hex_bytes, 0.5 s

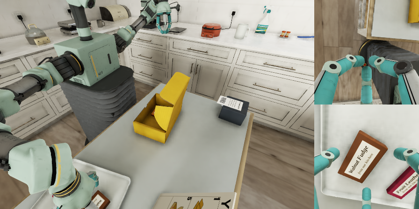R -211 504 133, 0 100 0, -84 0 54, 99, tips 0 -58 147, 50 29 146, -49 28 147. L 47 222 974, 8 97 -24, 6 -25 -97, 10, tips 0 13 146, 11 -7 146, -11 -7 146. Base. Camera 555, 0 64 76, 100 1 0

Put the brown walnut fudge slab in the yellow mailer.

7FD7FC86380080080057C80082F8007D17E88008267DF801800800800800800800EE1800800800800800800800800800800800800
